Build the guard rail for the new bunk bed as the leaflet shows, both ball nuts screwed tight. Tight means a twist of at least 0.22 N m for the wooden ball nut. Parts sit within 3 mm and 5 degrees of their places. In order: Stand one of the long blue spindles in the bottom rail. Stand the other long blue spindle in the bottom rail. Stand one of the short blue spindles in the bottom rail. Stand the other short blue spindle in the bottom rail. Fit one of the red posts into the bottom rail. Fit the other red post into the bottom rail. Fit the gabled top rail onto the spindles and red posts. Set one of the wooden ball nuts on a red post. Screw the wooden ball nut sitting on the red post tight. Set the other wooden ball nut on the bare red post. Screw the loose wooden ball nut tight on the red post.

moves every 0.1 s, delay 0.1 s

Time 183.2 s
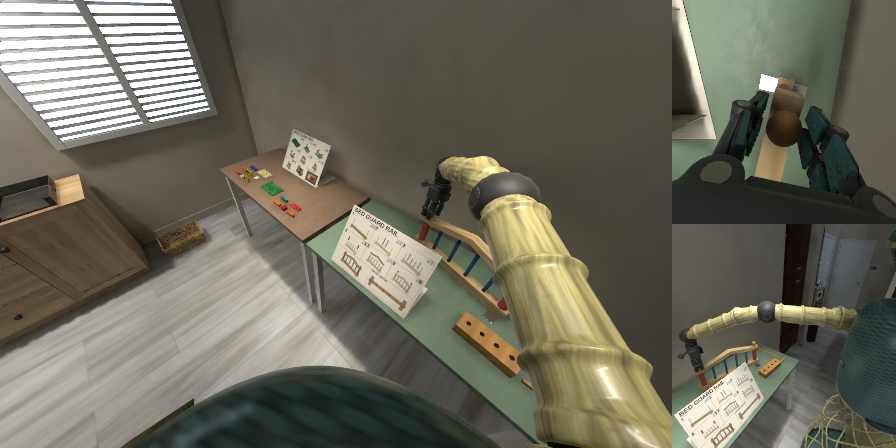C543 R608666448500600500589500545048e579566339

R500500499500486500500
R500500499500465500500
R500499500500452499500
R501500500500448499500
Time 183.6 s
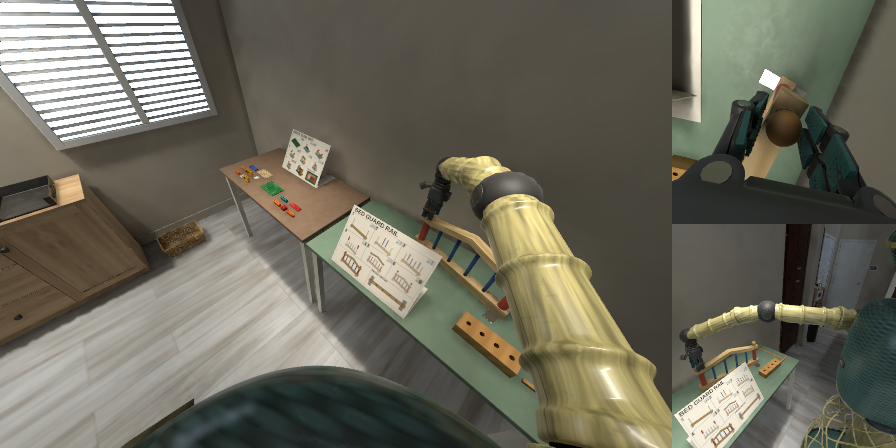C543 R608666448500600500569500572048e580565339

R500500500500447500500
R500500499500448500500
R500499499500448499500
R500499500500448499500
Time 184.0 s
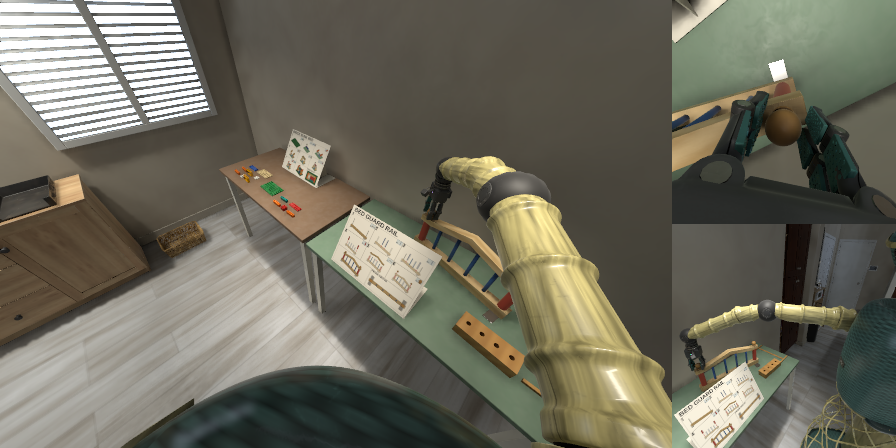C543 R608666447500600500497500600048e583565338

R500499500500448500500
R500500500499448500500
R500500500499448500500
R500500500500448500500
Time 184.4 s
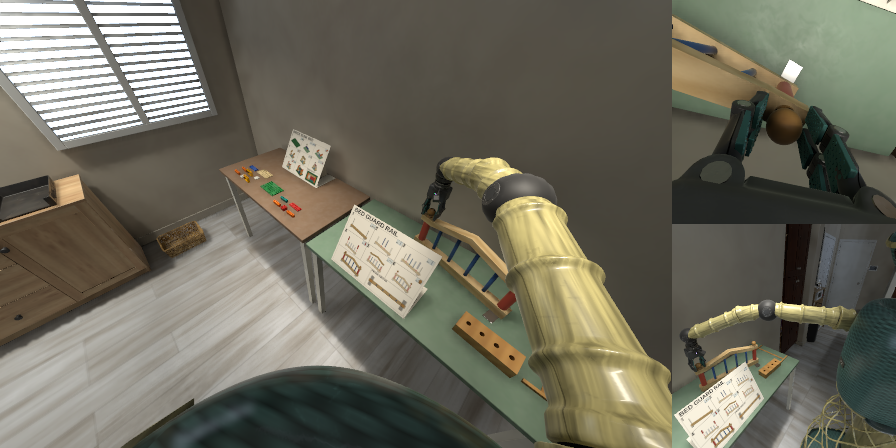C543 R608666448500600500427500568048e585566337

R500500499500448500500e509501496
R500500499500448499500
R500500500500448499500
R500500500500448500500
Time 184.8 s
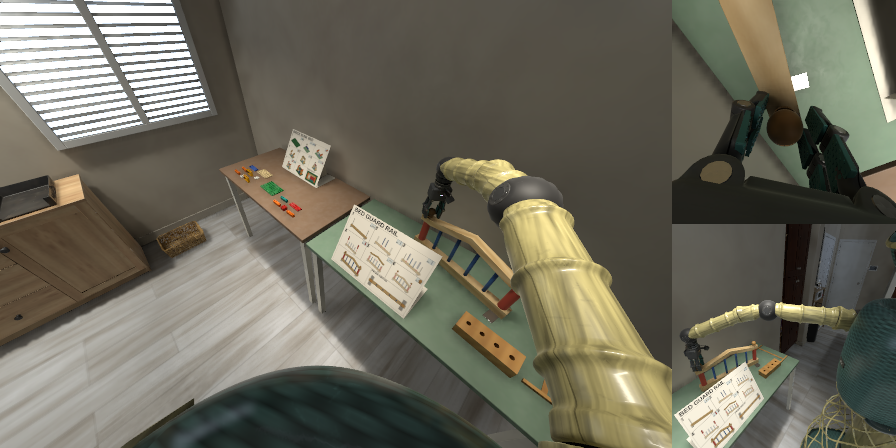C543 R608666448500600500400500497048e588567336

R500500500500447500500
R500500500500448500500
R500499500500448500500
R500500500500448500500
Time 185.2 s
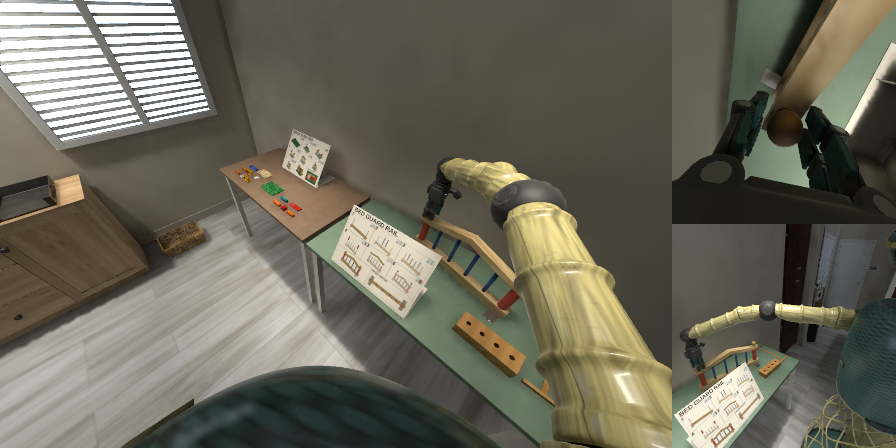C543 R608666448499600500432499427048e590568336

R499500500500447499500
R500500499500448499500e507503498
R500499499500448500500
R500500499500448500500
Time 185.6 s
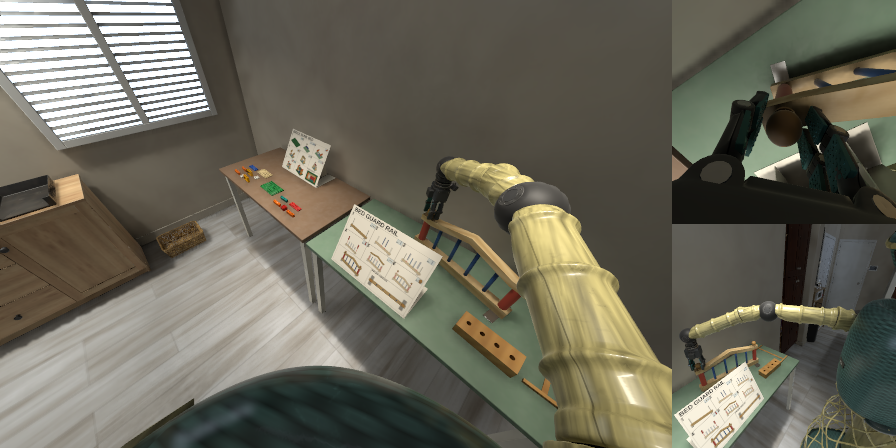C543 R608665448500600500504500400048e593569335

R500500500500447500500
R499500500500447500500
R500500500500454500460
R500499500500474500460
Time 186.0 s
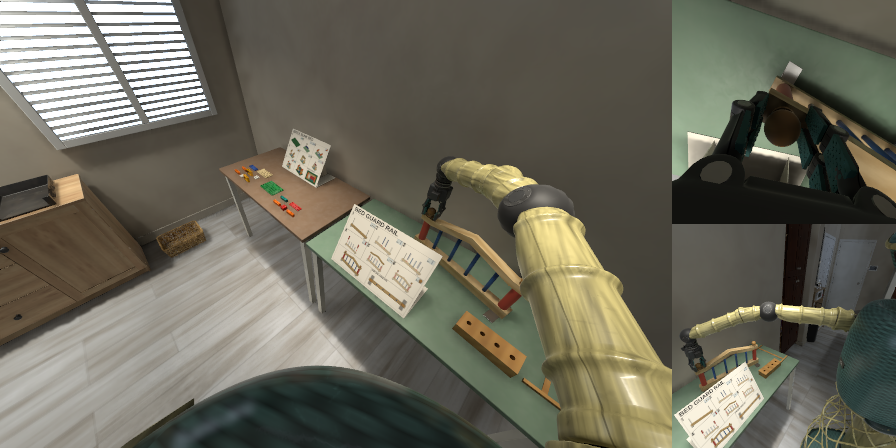C543 R608666447500600500573500432048e595570334

R500500500500492500460
R500500500500500500490
R500500500500501500490
R500500500500500500490
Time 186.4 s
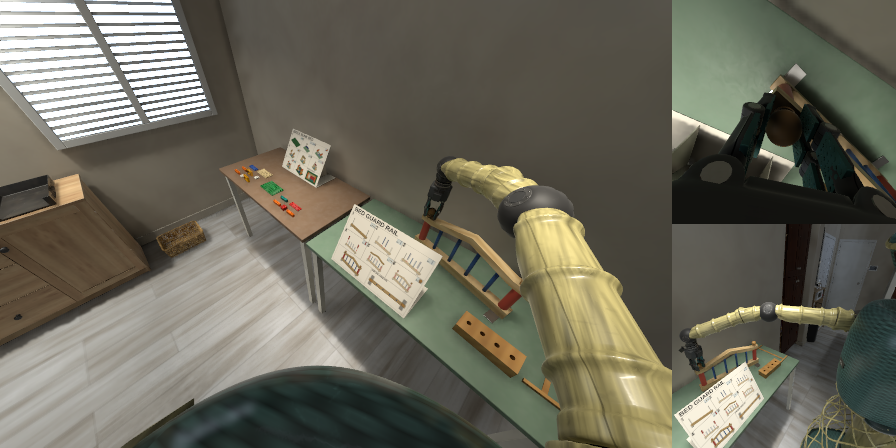C543 R608666448499600500582500443033e595571334

hold
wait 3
R500500500500522500500
R500500500500544500500
R500500500500552500500
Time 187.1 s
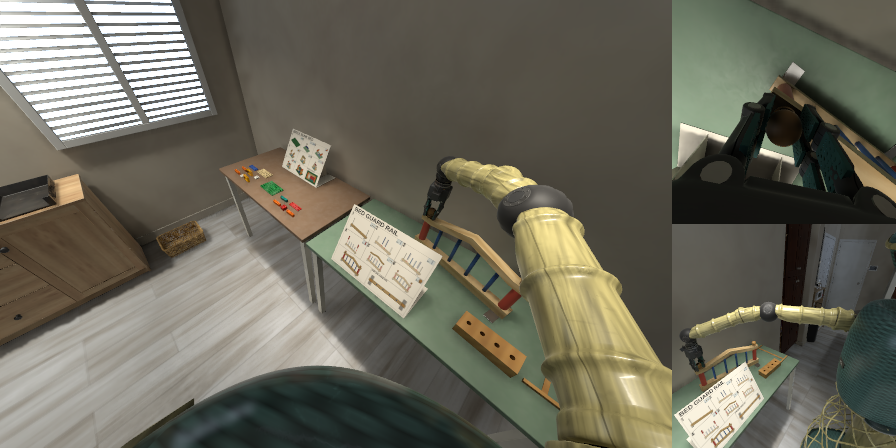C543 R608666448499600500568500426033e594570334

R500500500500552500500
R500500500500552500500e499499500
R500499500500553500500
R500499500500553500500
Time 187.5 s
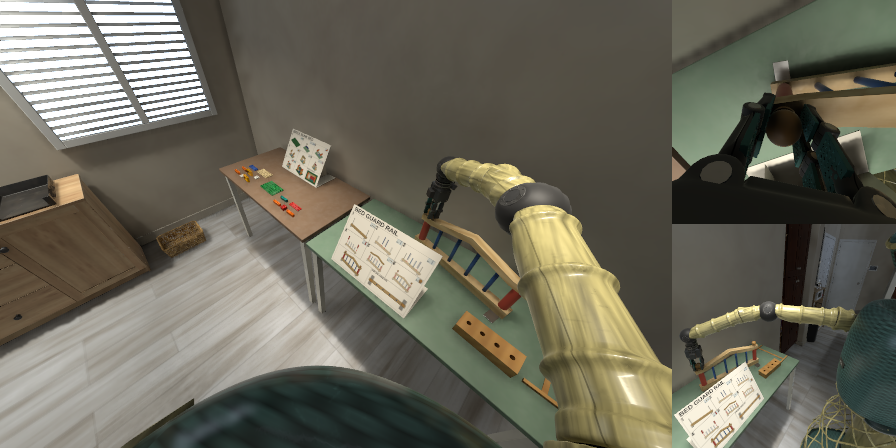C543 R608666447499600500496500400033e593569335

R499499500500552500500
R499499500501553500500
R499499500501552500500
R499499500501552500500
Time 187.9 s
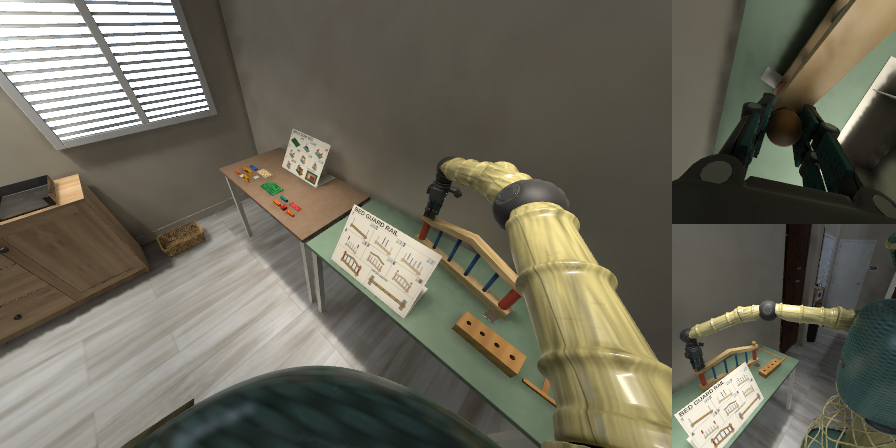C543 R608666447499600500426499433033e591568335

R499499501500552500500
R499499501500552500500
R499499501501553500500
R500499501501553500500
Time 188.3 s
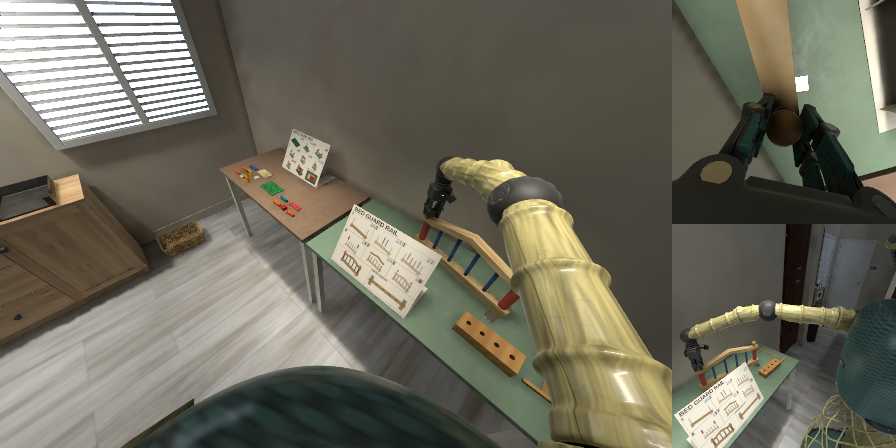C543 R608666448500600500400500505033e588567336

R499499501501552501500
R499499501501552501500e497497501
R499499501501553501500
R499499501501552501500
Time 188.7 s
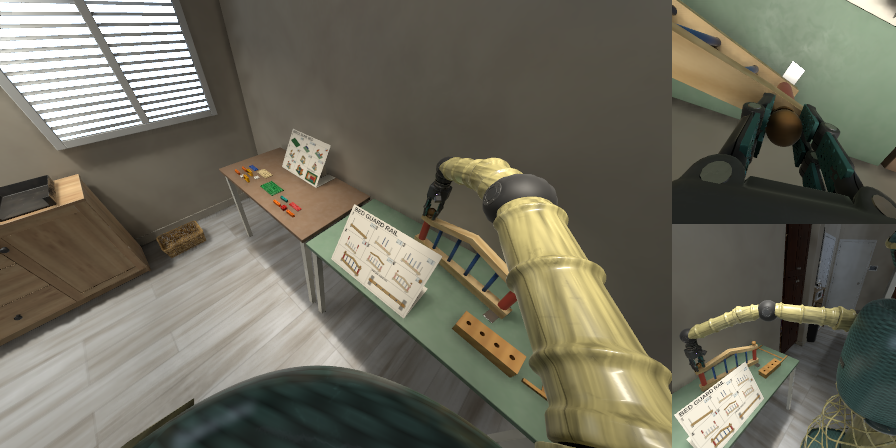C543 R608666447500600500433500575033e586566337

R499499501501552501500
R499499501501552500500
R499499501501552500500
R499499501501552500500
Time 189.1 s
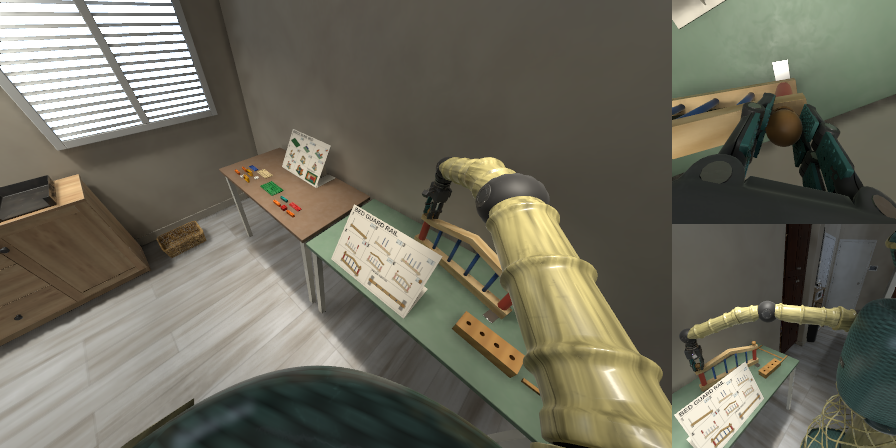C543 R608666447500600499505501600033e583566338

R499499501501553500500
R499499500501553500500
R499499500501552500500
R499499501501538500500
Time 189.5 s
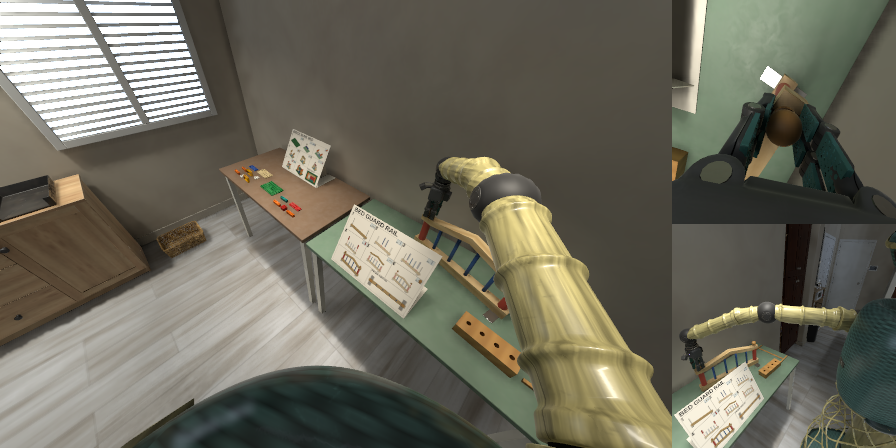C543 R608667447500600499575501566033e580566339

R499499501501518500500
hold
hold
R499499500501499500514
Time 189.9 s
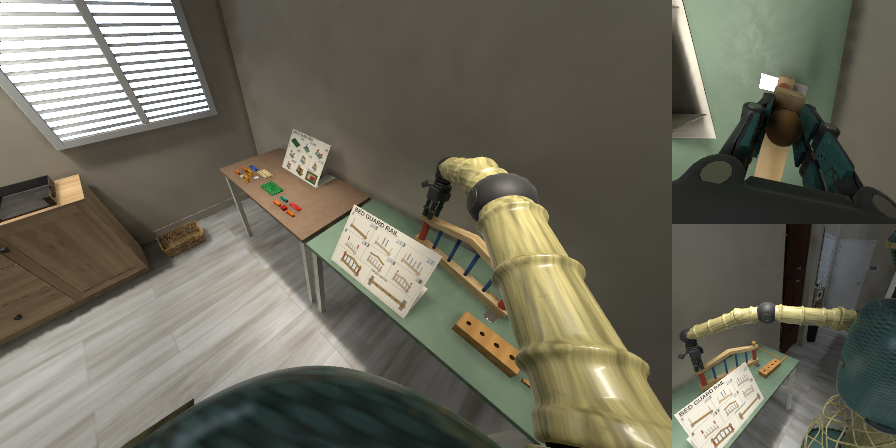C543 R608667447500600499589501545033e579566339

hold
R499499500
hold
R500500500500495500500
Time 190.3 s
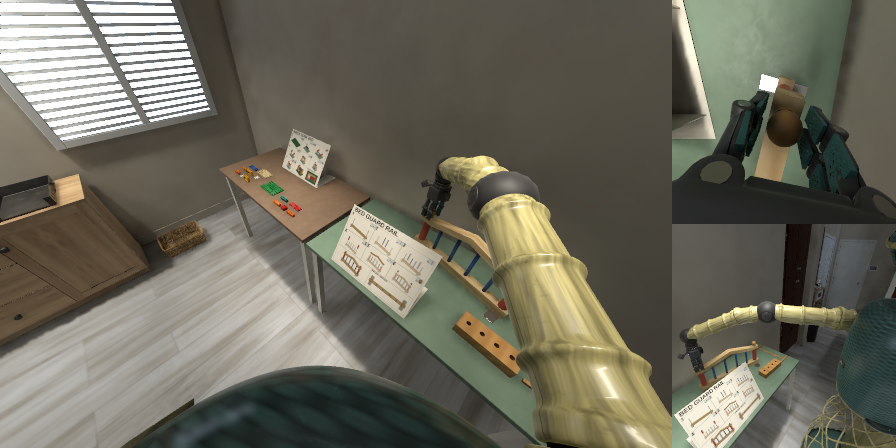C543 R608666448500600500589500546047e579565339

R500500500500476499500
R500500500500457499500e507499498
R500499500500449500500
R501499499500449500500
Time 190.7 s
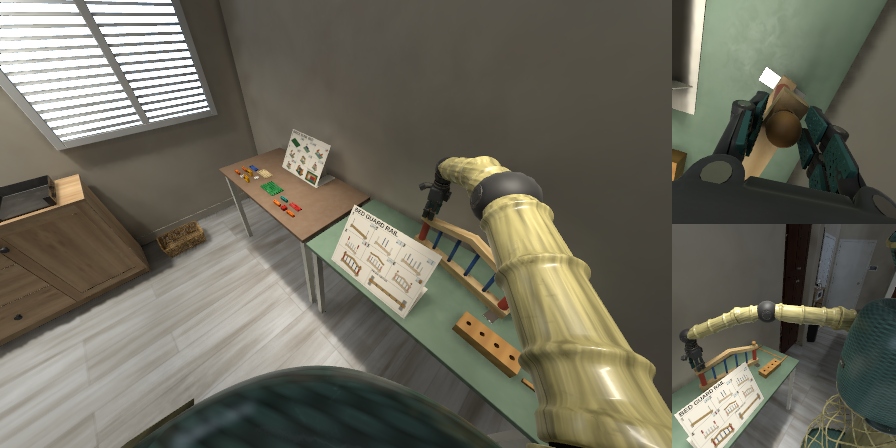C543 R608667448500600500561500579047e580565339

R501500499500448500500
R500500500500448499500
R500500500500448499500
R500500500500448500500
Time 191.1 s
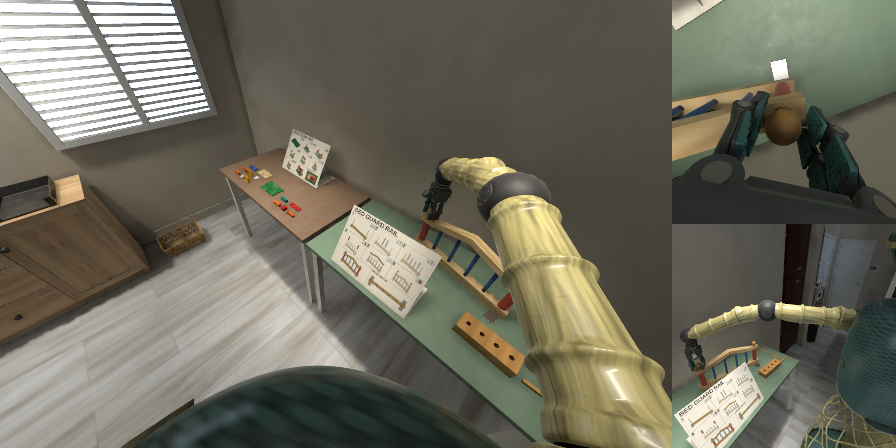C543 R608667448500600500487500599047e583565338

R500500499499448500500
R500500499500447499500
R500500500500448499500e508502498
R500499500500448500500
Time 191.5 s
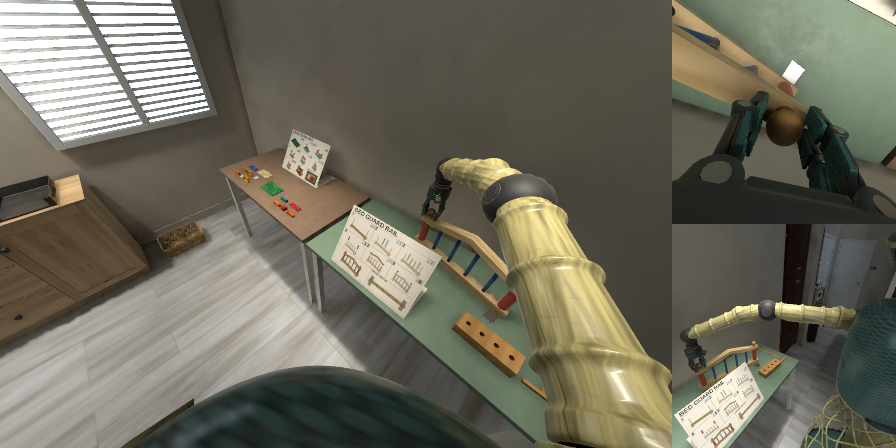C543 R608667447500600501420500561047e586566337

R500500500500448500500
R500500500500448500500
R499500500500447500500
R500499500500448499500
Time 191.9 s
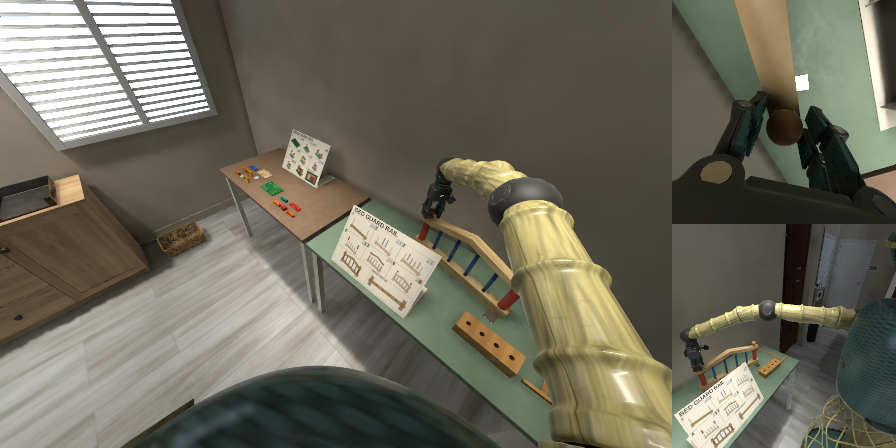C543 R608667448499600500401499487047e589567336

R500499499500448499500
R500500499500448500500
R500500500500448500500
R500500500500448500500
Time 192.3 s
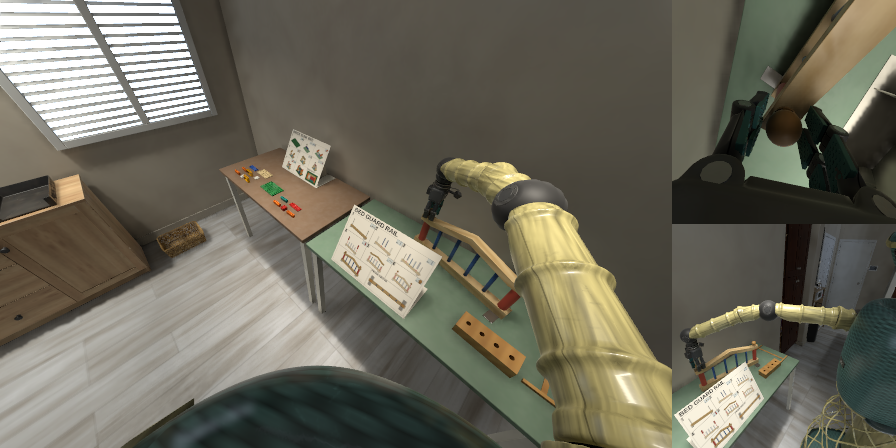C543 R608667447499600500440499420047e591568336

R500500500500448499500e507505498
R500500500500447499500
R500500499500448500500
R500499500500448500500
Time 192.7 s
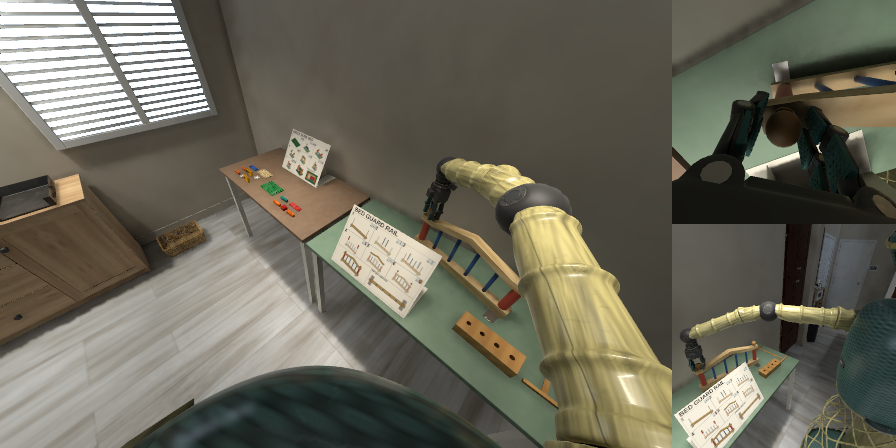C543 R608666448500600500514500401047e593570335

R499500500500448500500
R499500500500448500460
R500500500500463500460
R501499500500485500460
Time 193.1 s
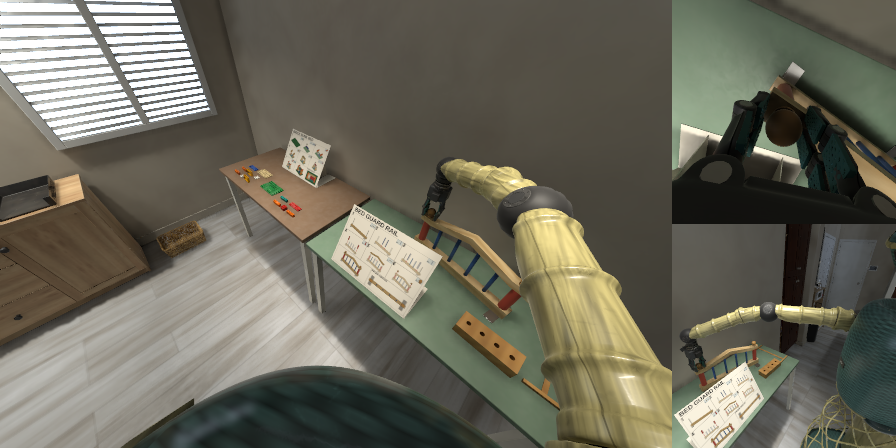C543 R608666448499600500578500438037e595571334

R501500499500497500490
R500500499500500499490
R500500499500500499490
hold
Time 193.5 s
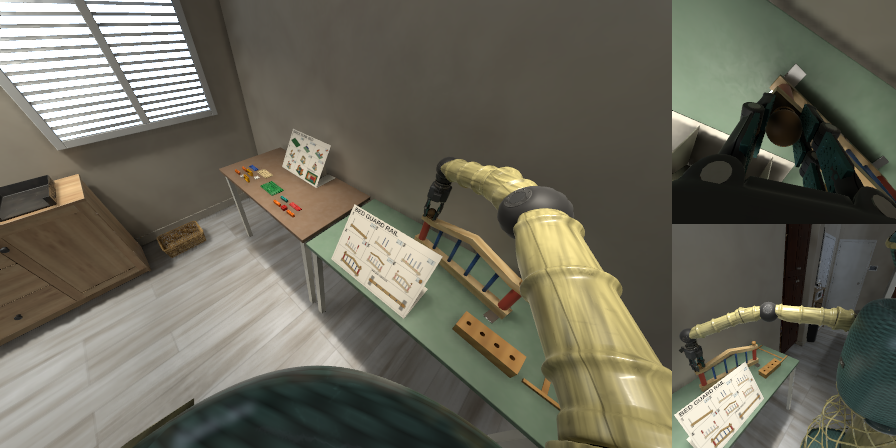C543 R608666448500600500582500443033e595571334

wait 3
R500500499500523500500
R500500500500545500500
R500500500500552500500
R500499500500553500500
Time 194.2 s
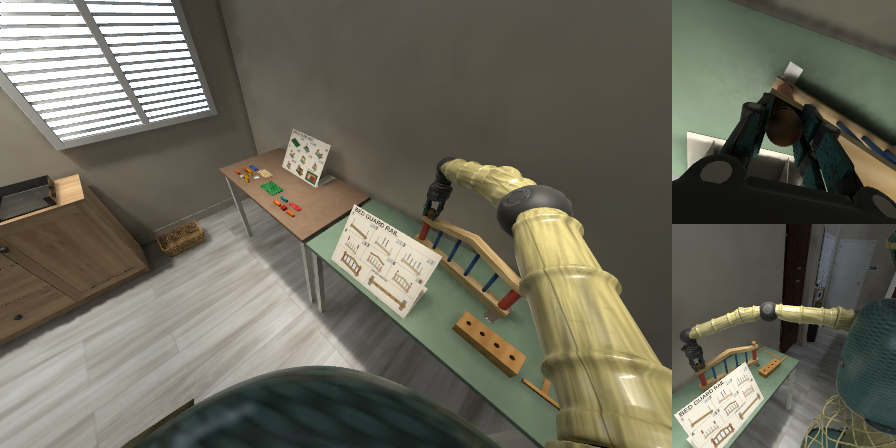C543 R608666448500600500560500420033e594570334

R500499500500553500500e499499500
R500499500500553501500
R500499500500553501500
R500499500500552500500
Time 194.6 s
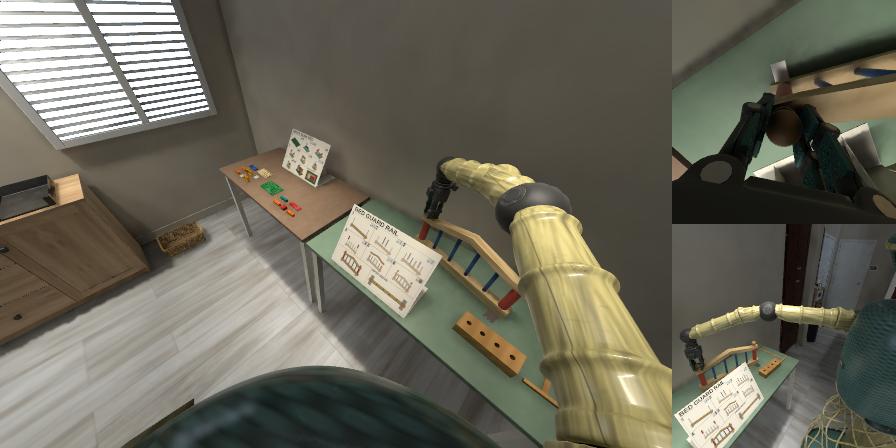C543 R608666448499600500485499401033e593569335

R500499500500552500500
R500499500500552500500
R500499500500553500500
R500499500500553500500
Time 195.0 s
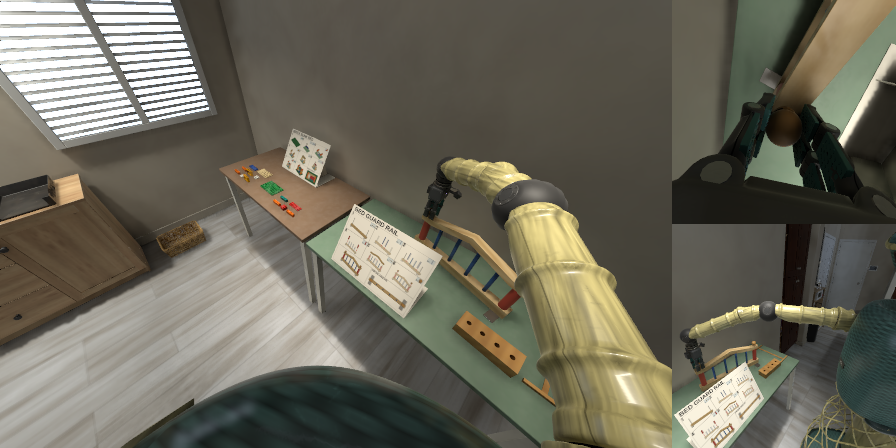C543 R608666447499600500419499441033e591568336

R499499500500553500500
R499499500501553500500
R499499500501552500500
R499499500500552500500
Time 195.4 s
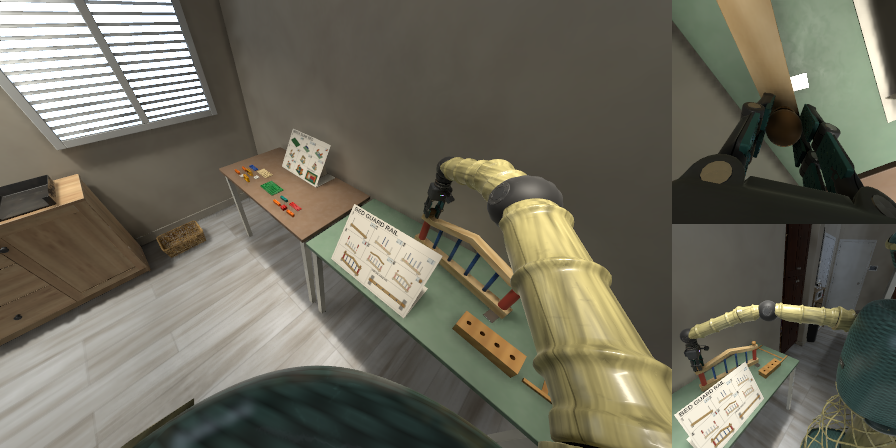C543 R608666447500600500401500516033e588566336

R499499500500552501500
R499499501501552501500
R499499500501553501500e497497502
R499499501501553501500
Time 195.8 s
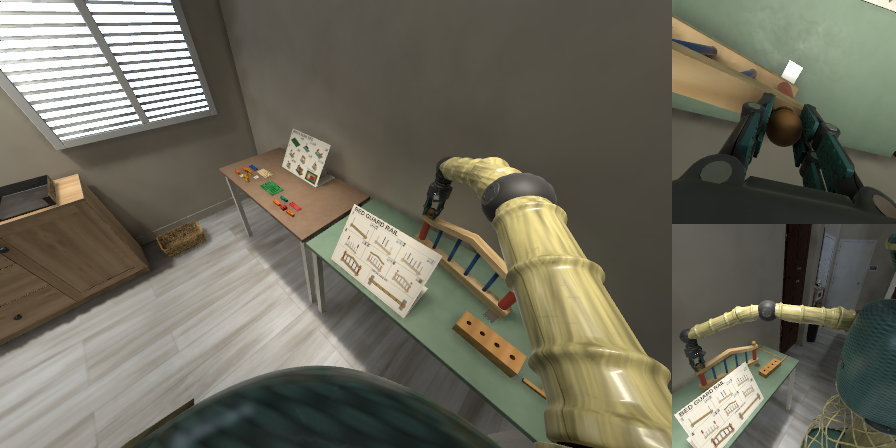C543 R608666447500600500442500582033e585565337

R499499501501552501500
R499499501501552501500
R499499501501551500500
R499499500501544500500
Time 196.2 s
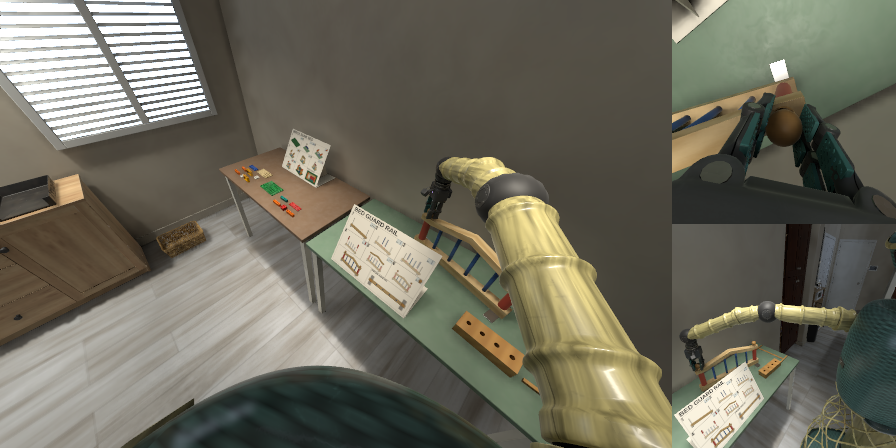C543 R608666447500600499517501598033e582566338

R499499500501534500500
R499499500501528500500
R499499501501528500500
R499499501501528500500
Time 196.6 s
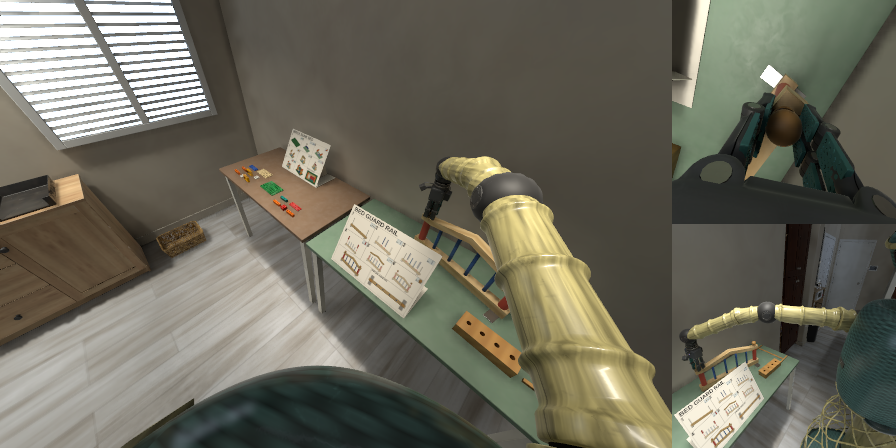C543 R608666447500600499567501574033e580566339

R499499501501526500500
R499498501501517500500
R499498501501507500500
hold
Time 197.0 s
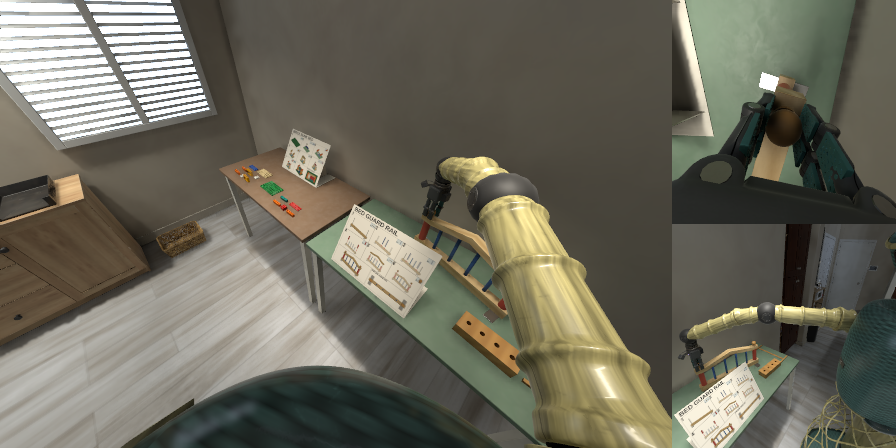C543 R608666447500600499588501547033e579566339

hold
R499498501501508500500
R499498501501514500500
R499498501501511500500
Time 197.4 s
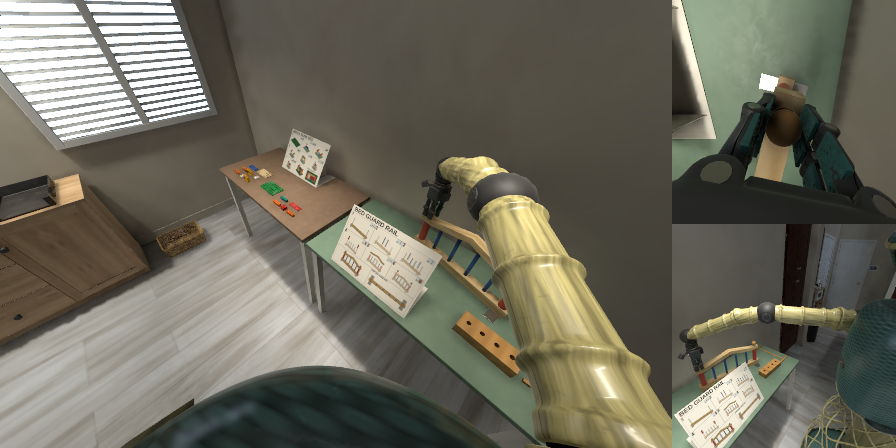C543 R608666447500600499591501542033e579566339

hold
hold
R500499500500500500500
hold
hold
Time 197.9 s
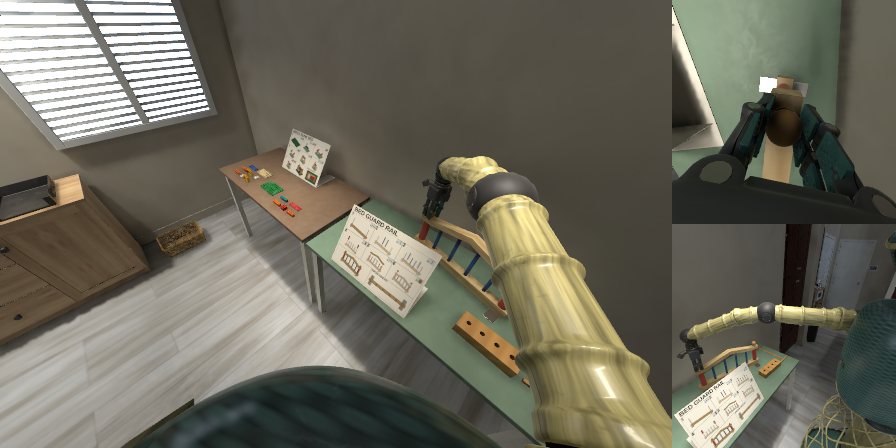C543 R608666447500600499594501533033e578566339

hold
R500499500500500500522
hold
hold
hold
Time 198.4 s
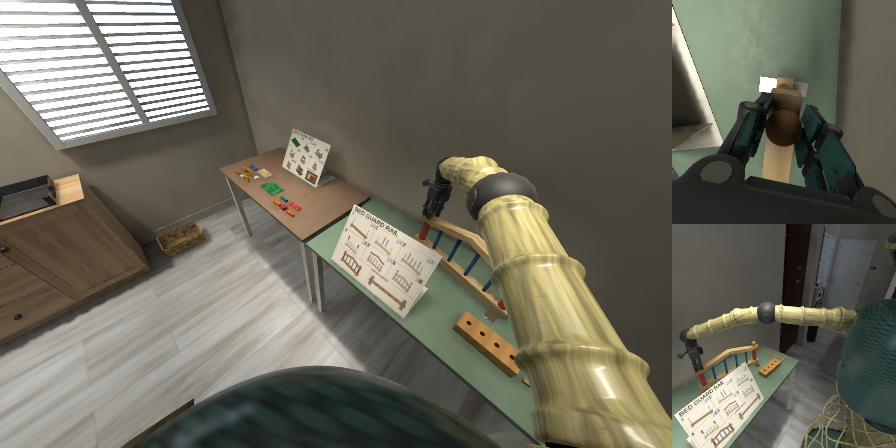C543 R608666447500600499594501533048e578566339

hold
hold
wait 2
R499501499
hold
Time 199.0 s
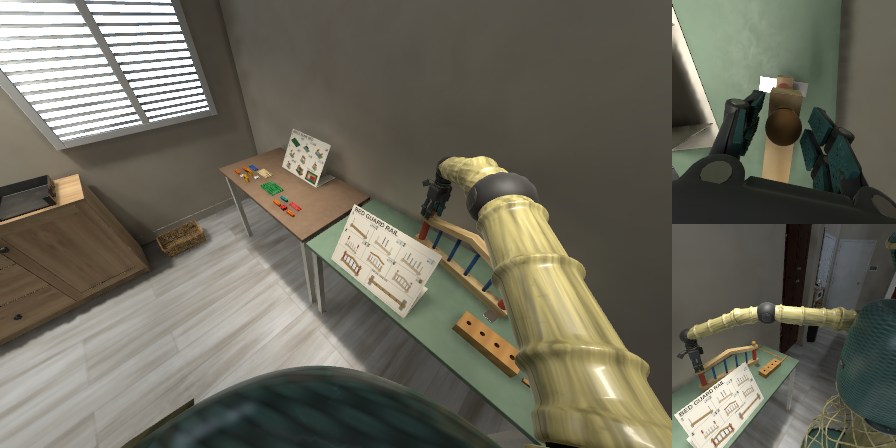C543 R608666447500600499594501533056e579566339

R499501500
hold
R500500500
R500499500500501499475
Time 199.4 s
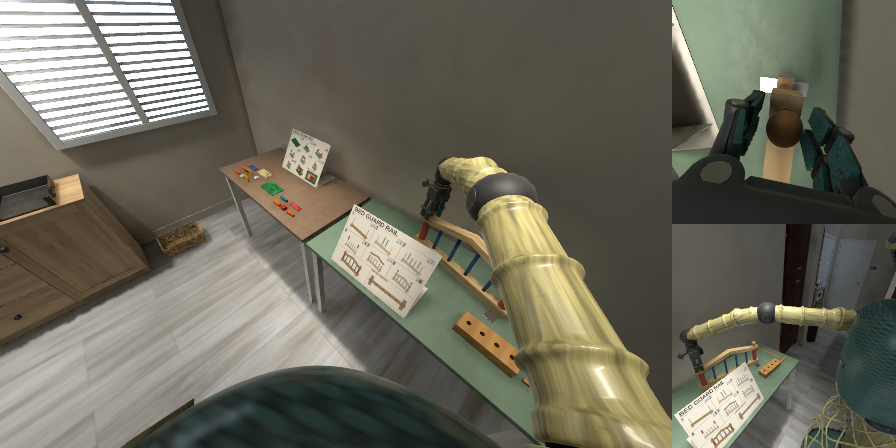C543 R608667447500600499594501533056e578566339

hold
R500500500500500500500
hold
hold
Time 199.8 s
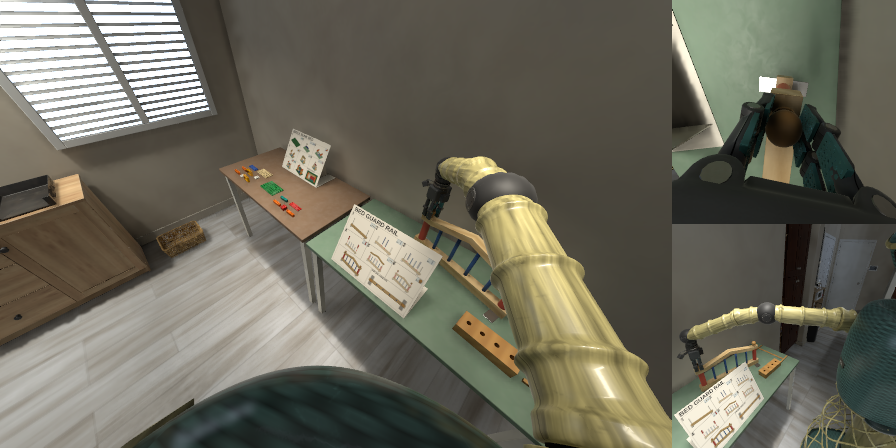C543 R608667447500600499595500533034e578566339

R500500500500500500496
hold
R500500500500502500500
R499499500500506500500
R499499500500509500500
R499499500500509500500
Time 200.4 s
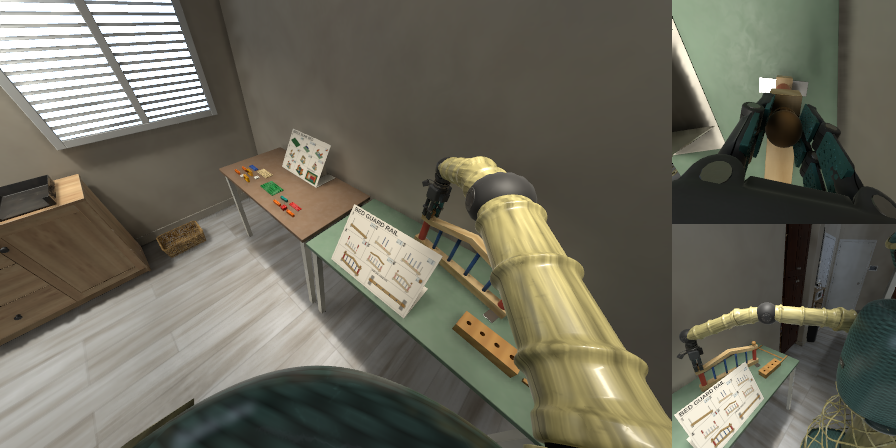C543 R608667447500600499596500528034e578566339

R499499500500506500500
hold
hold
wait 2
R500499500501504500500
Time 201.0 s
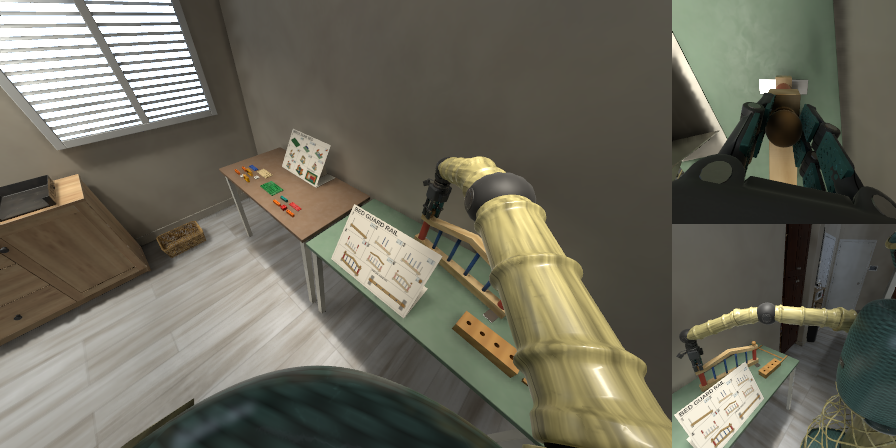C543 R608667447500600499598500522034e578566339

R499499500501507500500
R499499500500508500500
R499499500499508500500
R499499500500509500500
